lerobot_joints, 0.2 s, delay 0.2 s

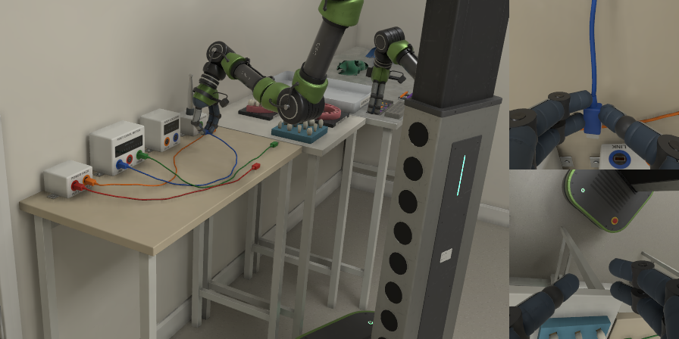R joints 3 -18 136 -11 -98 -139, 334 -212 124, -15 29 -94, -69 65 31, 27, tips 0 -22 146, 12 22 147, -12 21 147. L joints 5 13 93 -35 -104 -91, 547 311 73, 9 -9 -99, -20 97 -11, 7, tips 0 12 144, 12 -10 146, -12 -14 147. Torso joints 706. Base. Camera -1089 1409 769, 72 -57 -39, -60 -79 5
{"right_j1.pos": 2.6, "right_j2.pos": -18.3, "right_j3.pos": 136.2, "right_j4.pos": -10.5, "right_j5.pos": -97.8, "right_j6.pos": -139.3, "right_grip.pos": 21, "right_thumb_x.pos": 0.0, "right_thumb_y.pos": -22.1, "right_thumb_z.pos": 145.5, "right_index_x.pos": 11.5, "right_index_y.pos": 21.6, "right_index_z.pos": 146.5, "right_middle_x.pos": -11.5, "right_middle_y.pos": 21.5, "right_middle_z.pos": 146.7, "left_j1.pos": 5.2, "left_j2.pos": 13.2, "left_j3.pos": 93.4, "left_j4.pos": -35.1, "left_j5.pos": -104.2, "left_j6.pos": -91.4, "left_grip.pos": 6, "left_thumb_x.pos": 0.0, "left_thumb_y.pos": 12.3, "left_thumb_z.pos": 143.8, "left_index_x.pos": 11.5, "left_index_y.pos": -10.4, "left_index_z.pos": 145.8, "left_middle_x.pos": -11.5, "left_middle_y.pos": -14.0, "left_middle_z.pos": 146.7, "t1.pos": 706.0, "forward.pos": 0.0, "left.pos": 0.0, "turn_left.pos": 0.0}

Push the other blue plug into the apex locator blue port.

{"right_j1.pos": 2.6, "right_j2.pos": -18.4, "right_j3.pos": 136.3, "right_j4.pos": -10.5, "right_j5.pos": -97.8, "right_j6.pos": -139.3, "right_grip.pos": 21, "right_thumb_x.pos": 0.0, "right_thumb_y.pos": -22.5, "right_thumb_z.pos": 145.6, "right_index_x.pos": 11.5, "right_index_y.pos": 21.6, "right_index_z.pos": 146.4, "right_middle_x.pos": -11.5, "right_middle_y.pos": 21.8, "right_middle_z.pos": 147.0, "left_j1.pos": 9.3, "left_j2.pos": 19.7, "left_j3.pos": 78.8, "left_j4.pos": -33.9, "left_j5.pos": -99.4, "left_j6.pos": -84.4, "left_grip.pos": 0, "left_thumb_x.pos": 0.0, "left_thumb_y.pos": -5.4, "left_thumb_z.pos": 135.9, "left_index_x.pos": 11.5, "left_index_y.pos": 3.7, "left_index_z.pos": 139.7, "left_middle_x.pos": -11.5, "left_middle_y.pos": 3.2, "left_middle_z.pos": 139.7, "t1.pos": 706.1, "forward.pos": 0.0, "left.pos": 0.0, "turn_left.pos": 0.0}
